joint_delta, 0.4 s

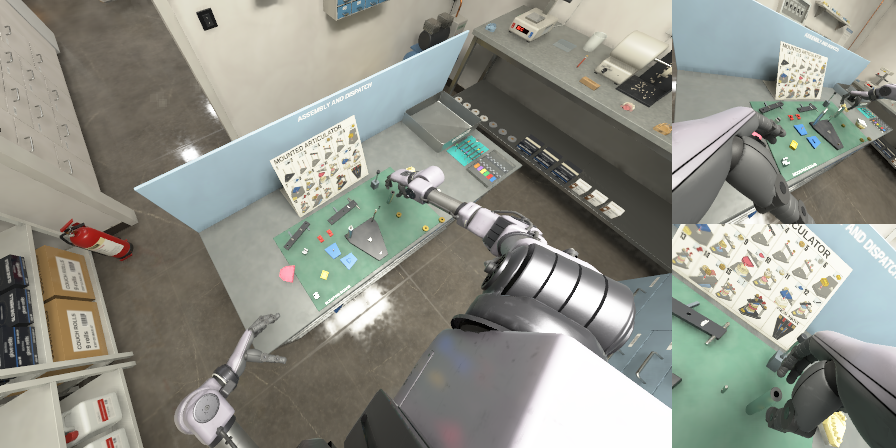R joints -14 45 75 47 -29 3, 371 -616 117, 0 0 -100, 97 -22 0, 40, tips 15 19 124, 23 74 125, 5 75 125, -11 40 66, -27 37 59. L joints -14 6 120 60 -90 8, 298 93 244, -50 -67 -55, -86 47 21, 96, tips 15 12 123, 26 -105 124, 5 -106 125, -16 -106 122, -40 -102 103. Torso joints 752. Base. Head -48 66. Camera 200 -44 962, 27 -30 -91, -74 -67 0

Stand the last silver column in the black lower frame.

R529475456515507448471t500516500i499485500m500484500r500500499l500501500 Li500500500m500500500 B500500500
